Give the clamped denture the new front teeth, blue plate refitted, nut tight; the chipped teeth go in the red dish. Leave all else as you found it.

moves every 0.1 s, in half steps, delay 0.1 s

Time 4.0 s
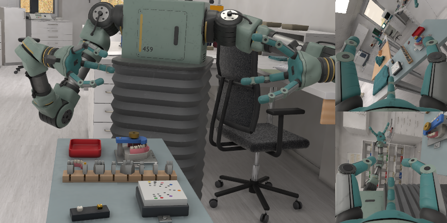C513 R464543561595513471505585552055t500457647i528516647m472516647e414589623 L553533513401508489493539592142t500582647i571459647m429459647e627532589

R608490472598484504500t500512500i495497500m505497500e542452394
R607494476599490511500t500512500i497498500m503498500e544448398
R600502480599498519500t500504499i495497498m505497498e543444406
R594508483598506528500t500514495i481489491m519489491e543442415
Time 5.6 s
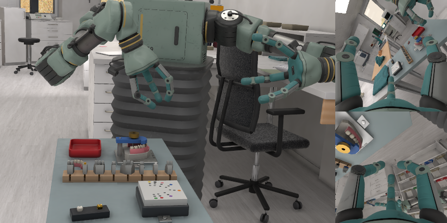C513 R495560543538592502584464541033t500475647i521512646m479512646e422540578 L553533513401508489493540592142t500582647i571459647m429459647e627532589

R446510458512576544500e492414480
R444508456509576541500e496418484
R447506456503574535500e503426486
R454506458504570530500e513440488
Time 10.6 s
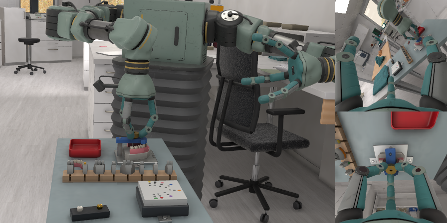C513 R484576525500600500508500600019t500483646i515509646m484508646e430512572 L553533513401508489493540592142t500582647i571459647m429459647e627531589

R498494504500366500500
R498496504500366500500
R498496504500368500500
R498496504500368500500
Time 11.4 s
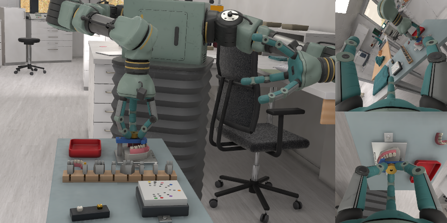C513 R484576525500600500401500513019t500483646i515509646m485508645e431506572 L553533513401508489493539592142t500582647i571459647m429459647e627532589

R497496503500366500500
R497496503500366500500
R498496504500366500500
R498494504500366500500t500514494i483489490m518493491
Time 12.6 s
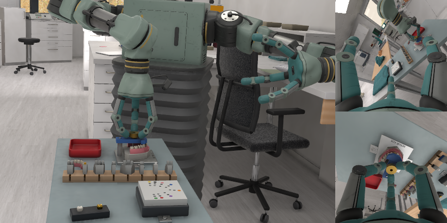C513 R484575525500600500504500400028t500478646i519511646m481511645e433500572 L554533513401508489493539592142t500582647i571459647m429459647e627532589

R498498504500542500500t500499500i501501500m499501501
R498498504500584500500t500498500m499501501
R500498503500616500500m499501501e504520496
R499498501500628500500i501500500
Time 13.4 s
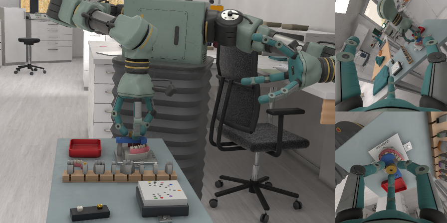C513 R484576525500600500408500460033t500476646i521512646m479512646e431504572 L553533513401508489493539592142t500582647i571459647m429459647e627532589

R498496504500632500500
R498496504500632500500
R497498503500632500500
R497498503500632500500e501526499
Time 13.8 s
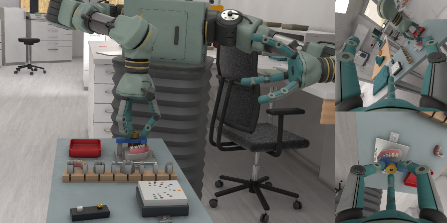C513 R484575525500600500404500529033t500476646i521512646m479512646e431506572 L553533513401508489493539592142t500582647i571459647m429459647e627532589

R497498503500632500500
R500498503499632501500
R500498503499632501500
R500498503499632501500
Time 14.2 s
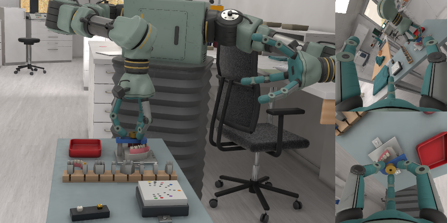C513 R484576525500600500464500593033t500476646i521512646m479512646e431510572 L553533513401508489493540592142t500582647i571459647m429459647e627531589

R498498504499632499500
R498498504499632499500
R497496503499632499500
R497496503500632500500
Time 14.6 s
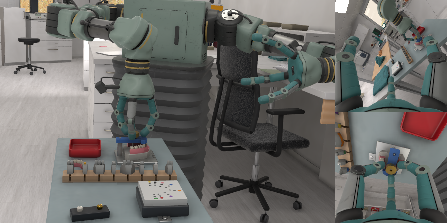C513 R484576525500600500532500595033t500476646i521512646m479512646e430513572 L553533513401508489493539592142t500582647i571459647m429459647e627531589

R498498504500632500500e506528500
R500498503500632500500
R500500503500632500500
R500496503499632499500
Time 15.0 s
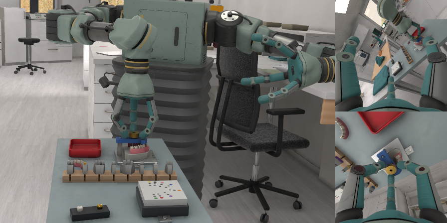C513 R484576525500600500591500542033t500476646i521512646m479512646e430518572 L553533513401508489493539592142t500582647i571459647m429459647e627533589

R498496504499632499500
R498498504499632499500t500502500i498499500m503499500e511534500
R497498503500632500500t500504500i497498500m504498500
R499498501500626500500
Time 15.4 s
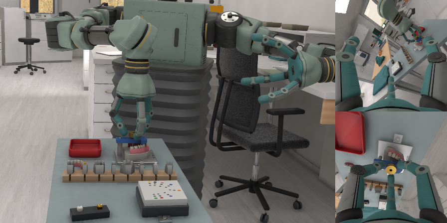C513 R484576525500600500593500464031t500476646i520512646m480511646e431523572 L553533513401508489493539592142t500582647i571459647m429459647e627532589

R497500503500592500500t500504500i497498500m504498500
R498498504500544500500t500504500i497498500m504498500
R498496504500474500500t500504500i497498500m499500500
R498496504500414500500t500499500i496498500m499500500
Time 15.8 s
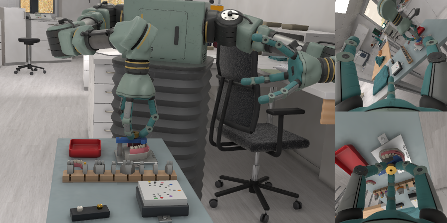C513 R484576525500600500566500425023t500481646i517510646m483510647e431525572 L553533513401508489493539592142t500582647i571459647m429459647e627532589

R498498504500376500500t500501500i499500500m502499499
R497496503500364500500t500505498i495496497m509495497
R497498503500364500500t500510496i489493494m514492494
R499496501500362500500t500514494i485491491m518490491
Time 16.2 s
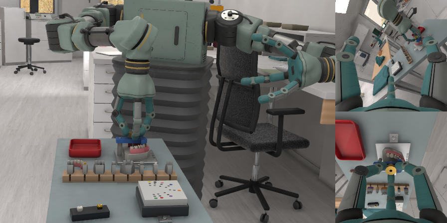C513 R484576525500600500599500486021t500481647i515509646m483509647e430519572 L553533513401508489493540592142t500582647i571459647m429459647e627532589

R500496503500362500500m517491491
R500496503500362500500e509480497
R500496503500362500500
R498496504500362500500
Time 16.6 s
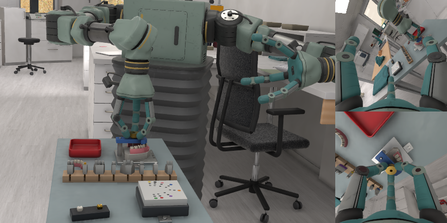C513 R484576525500600500577500564020t500482646i515509646m484509646e430515572 L553533513401508489493539592142t500582647i571459647m429459647e627531589

R498496504500362500500
R498496504500362500500
R500496506500362500500
R500496506500362500500
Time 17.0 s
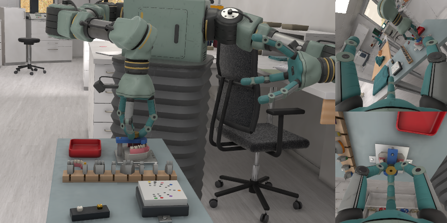C513 R484576525500600500494500600019t500482646i515509646m484509646e430510572 L553533513401508489493539592142t500582647i571459647m429459647e627531589

R500496506500362500500e511486497
R498496504500362500500
R498496504500362500500
R498494504501362501500
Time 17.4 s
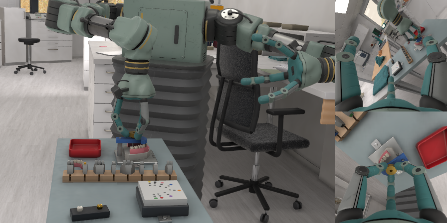C513 R484576525500600500429500570019t500482646i515508646m484509646e431507572 L553533513401508489493539592142t500582647i571459647m429459647e627532589

R498496504501362501500
R497496506500362500500
R497496506500364500500
R497496506500364500500
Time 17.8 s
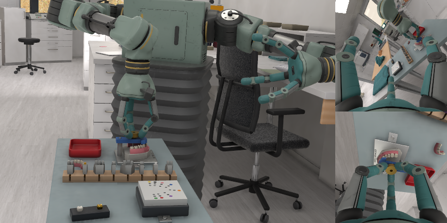C513 R484576525500600500400500494019t500482646i515509646m485509646e432504572 L553533513401508489493539592142t500582647i571459647m429459647e627531589

R498496504500362500500e510496499
R497496503500362500500
R497496503500362500500t500512494i485493493
R497496503500362500500t500510495i488494494m513492493
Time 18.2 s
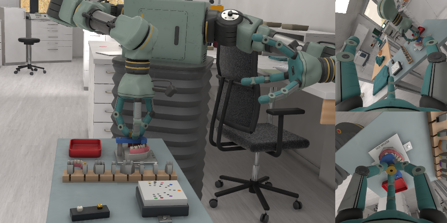C513 R484576525500600500437500422019t500483646i515509646m485509646e432502572 L553533513401508489493539592142t500582647i571459647m429459647e627532589

R497496503500362500500t500504498i495498498m505497498
R497496503500366500500t500499500i501500500m500501500
R497496503500404500500t500498500i502501500m499501500
R498496504500448500500t500497500i503501500m498502500
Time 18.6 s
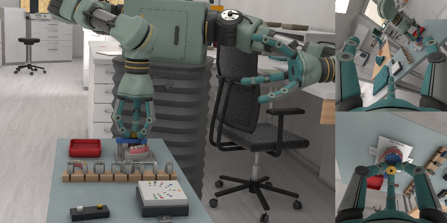C513 R484576525500600500514500401022t500481647i516510646m483509647e433500572 L553533513401508489493540592142t500582647i571459647m429459647e627532589

Rt500496500i503501500m497502500
Ri503501500m497502500
Ri502501500m497502500
R498498504500506500500t500499500
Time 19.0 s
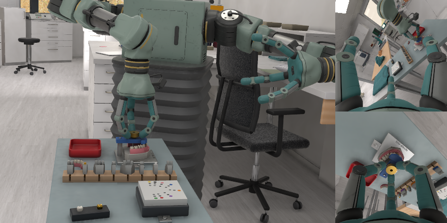C513 R484575525500600500528500404029t500477647i519511646m481511647e433500572 L553533513401508489493540592142t500582647i571459647m429459647e627532589

R497498503500544500500t500499500i501501500
R497498503500588500500
R497498503499622499500
R498498504499634499500e502518496
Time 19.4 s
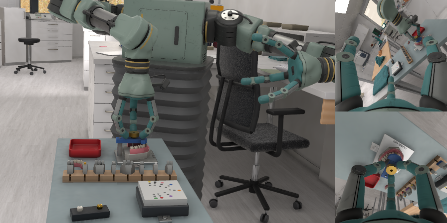C513 R484575525500600500496500400032t500476647i521512646m479512647e433501572 L553533513401508489493539592142t500582647i571459647m429459647e627532589

R498498504500638500500
R498496504500638500500
R497496503500638500500
R499498501497638500500
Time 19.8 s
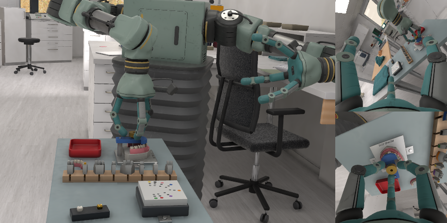C513 R484575525500600500424500435032t500476647i521512646m479512647e432503572 L553533513401508489493539592142t500582647i571459647m429459647e627532589

R497498503500638500500e503520497
R498498504500638500500
R497496503500638500500
R500496503497638500500
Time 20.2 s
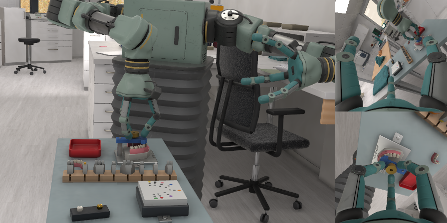C513 R484575525500600500401500514032t500476647i521512646m479512647e431505572 L553533513401508489493540592142t500582647i571459647m429459647e627531589

R498498504497638500500
R498498504499638499500e499526499
R497498503500638500500
R500496503500638500500
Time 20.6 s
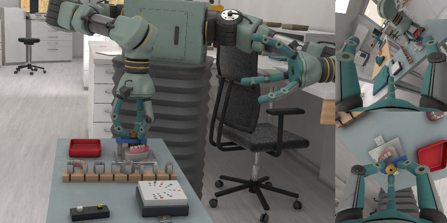C513 R484575525500600500444500583033t500476647i521512646m479512647e430509572 L553533513401508489493539592142t500582647i571459647m429459647e627531589

R500498503500636500500
R500498503499636499500
R498498504499638499500
R498496504500638500500
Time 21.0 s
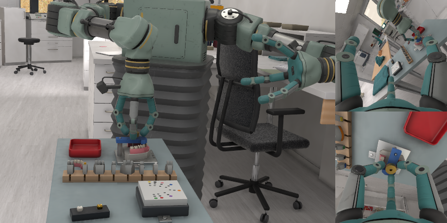C513 R484575525500600500523500597033t500476647i521512646m479512647e430512572 L553533513401508489493539592142t500582647i571459647m429459647e627531589

R498498504500638500500e506528500
R499496501500638500500
R499498501499638499500
R499494501499638499500
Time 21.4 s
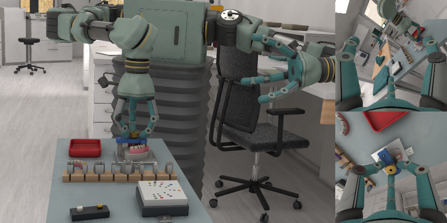C513 R484576525500600500588500547033t500476647i521512646m479512647e430517572 L553533513401508489493539592142t500582647i571459647m429459647e627533589

R498496504500638500500
R497498506500638500500t500503500i498499500m503498500e510534502
R498498504500638500500t500505500i496498500m505497500
R498498504499632499500t500505500
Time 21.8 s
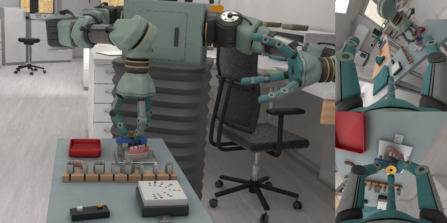C513 R484575525500600500594500466030t500477647i520512646m480512647e431521572 L553533513401508489493539592142t500582647i571459647m429459647e627532589

R500500503499594499500t500505500i496498500m505497500
R500498503500544500500t500505500i496498500m505497500
R499496501500474500500t500499500i496497501m501499500
R497496503500416500500t500503498i497498498m505497497
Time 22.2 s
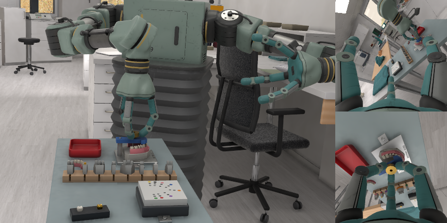C513 R484575525500600500566500425022t500481647i517510647m484510648e431524572 L553533513401508489493539592142t500582647i571459647m429459647e627532589

R497498503500378500500t500509496i491495495m511494494
R497498503500364500500t500512495i490494493m514493493
R498496504500362500500i489493494m514493493
R500496503500362500500t500511495i488492493m515493492
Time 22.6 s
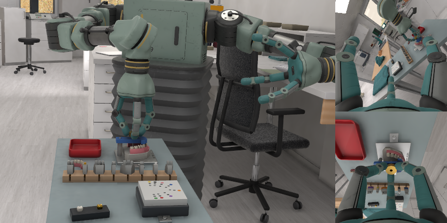C513 R484576525500600500599500485020t500482646i515510646m484508647e430519572 L553533513401508489493539592142t500582647i571459647m429459647e627532589

R500496503500362500500t500512494i487491492m517492491
R500496503500362500500t500513494i486490492
R498496504500362500500i486491492e506480497
R498496504500362500500m517491491
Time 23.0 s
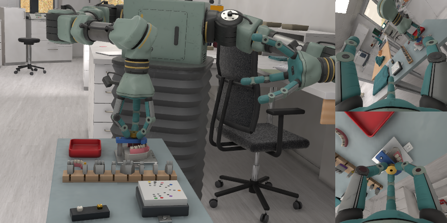C513 R484576525500600500577500564020t500482646i516509646m485509646e430514572 L553533513401508489493540592142t500582647i571459647m429459647e627532589

R500496506500362500500
R498496504500362500500
R498496504500362500500
R498496504500364500500
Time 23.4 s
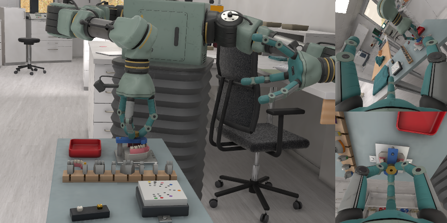C513 R484576525500600500504500600019t500482646i516509646m485508646e430510572 L553533513401508489493539592142t500582647i571459647m429459647e627532589

R498496504500364500500
R497496506500362500500
R497496506500362500500
R498496504500362500500e511492497
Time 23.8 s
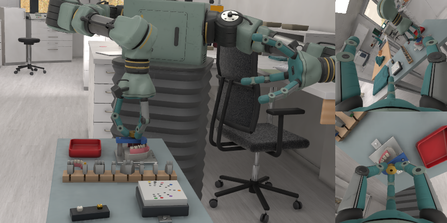C513 R484575525500600500429500570019t500482646i516509646m485508646e431506572 L553533513401508489493539592142t500582647i571459647m429459647e627532589

R498496504500362500500
R498496504500362500500
R498496504500362500500
R497496503499362501500
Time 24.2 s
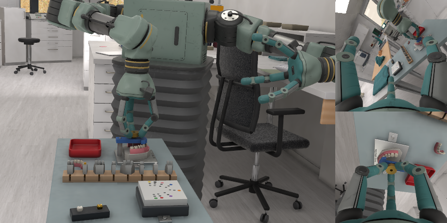C513 R484575525500600500400500494019t500482646i516509646m485509646e432504572 L553533513401508489493540592142t500582647i571459647m429459647e627532589

R497496503500362500500
R497496503500362500500
R497496503500362500500
R497496503500362500500t500510495i488493493m513493493
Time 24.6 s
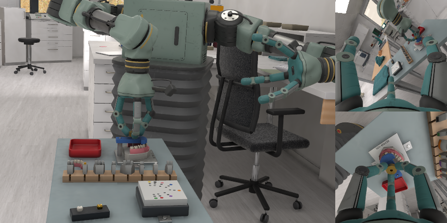C513 R484575525500600500446500416019t500482646i516509646m485509647e432501572 L553533513401508489493539592142t500582647i571459647m429459647e627532589

R498496504500362500500t500504499i495497498m505497498
R498496504500368500500t500499500i501500500m499500500
R498496504500404500500t500498500i502501500m498501500
Rt500497500i503501500m498502500
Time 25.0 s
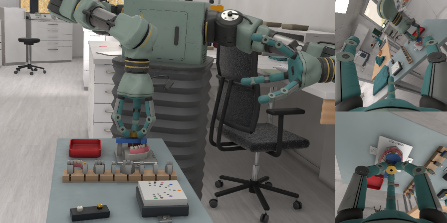C513 R484575525500600500514500401022t500481647i517510646m483509647e433499572 L553533513401508489493539592142t500582647i571459647m429459647e627532589

R498498504500484500500t500496500i504502500m497503500
Rt500496500i504502500m496503499
Rt500497500i502501500
R499496501500506500500m498501500
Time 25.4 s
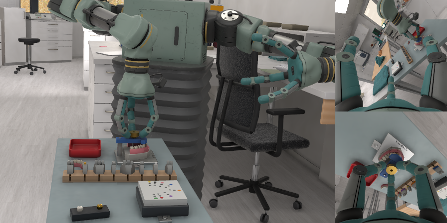C513 R484575525500600500527500404031t500477647i520512646m480511647e433499572 L553533513401508489493540592142t500582647i571459647m429459647e627532589

R499496501500542500500
R499496501500586500500e503518497
R498498504499622499500
R498498504499636499500
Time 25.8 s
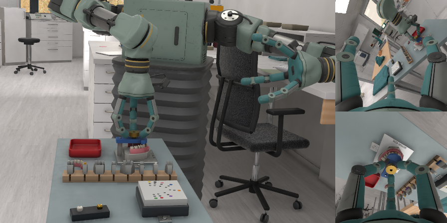C513 R484575525500600500496500400033t500476647i521512646m478512647e433501572 L553533513401508489493540592142t500582647i571459647m429459647e627532589

R497498506500638500500
R497498503500638500500
R497498503500638500500
R499498501499638501500
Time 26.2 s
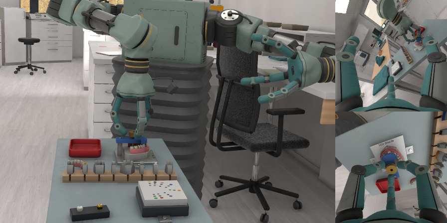C513 R484575525500600500424500436033t500476647i521512646m478512647e432503572 L553533513401508489493540592142t500582647i571459647m429459647e627532589

R498496504500638500500
R498496504499636499500
R498498504499638499500
R498498504499638499500
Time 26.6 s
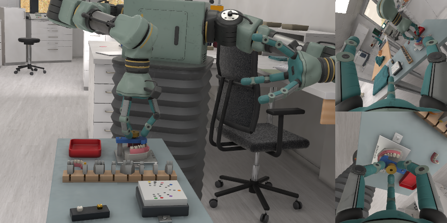C513 R484575525500600500401500513033t500476647i521512646m478512647e431505572 L553533513401508489493539592142t500582647i571459647m429459647e627532589

R498498504500638500500e501524499
R498496504500636500500
R498498504500638500500
R499498501500638500500
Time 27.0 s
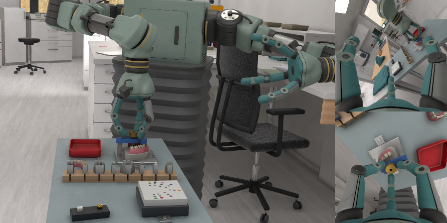C513 R484575525500600500443500582033t500476647i521512646m478512647e430508572 L553533513401508489493540592142t500582647i571459647m429459647e627531589

R500498503500638500500
R499496501500638500500
R498496504500638500500
R498498504500638500500e504530499 Le496502496
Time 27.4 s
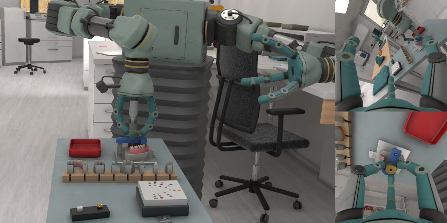C513 R484575525500600500534500594033t500476647i521512646m478512647e430511572 L553533513401508489493539592142t500582647i571459647m429459647e627531589

R498498504500636500500
R500498503500636500500
R499498501499638501500
R500498503499638501500
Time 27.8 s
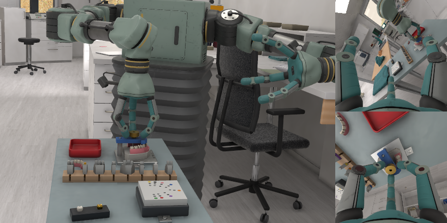C513 R484575525500600500588500548033t500476647i521512646m478512647e430516572 L553533513401508489493539592142t500582647i571459647m429459647e627531589

R498498504499638499500
R498496504499638499500t500504500i498499500m503498500
R497496503499638499500t500505500i496498500m505497500
R497496503500632500500t500505500
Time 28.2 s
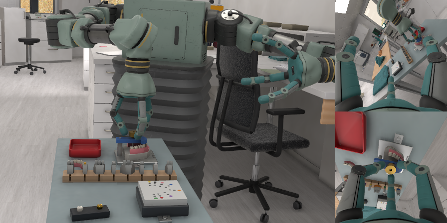C513 R484575525500600500594500466030t500478647i520512646m480512647e430520572 L553533513401508489493540592142t500582647i571459647m429459647e627531589

R498498504500594500500t500505500i496498500m505497500
R500498503500546500500t500501500i496498500m505497500
R500498503500474500500i499499500m501500499
R500498503500416500500t500505497i495497497m507496496e504490499
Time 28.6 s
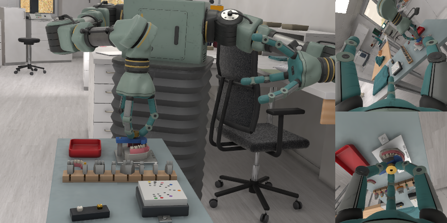C513 R484575525500600500566500425022t500481647i517509647m483509648e431522572 L553533513401508489493540592142t500582647i571459647m429459647e627531589

R497498503500378500500t500511495i489495494m513493493
R497496503500364500500
R497496503500362500500
R500496503500362500500t500511496i489494495m514492493
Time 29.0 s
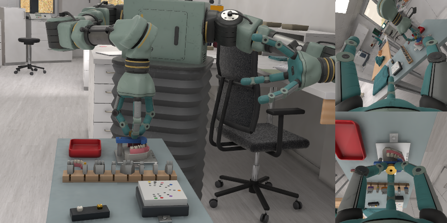C513 R484575525500600500600500496020t500482646i515509646m484509646e430518572 L553533513401508489493539592142t500582647i571459647m429459647e627531589

R500496503500362500500t500512495i488493494m515491492
R500496503500362500500t500513494i486492493m517490491
R500496503500362500500
R500496503500362500500i486493493
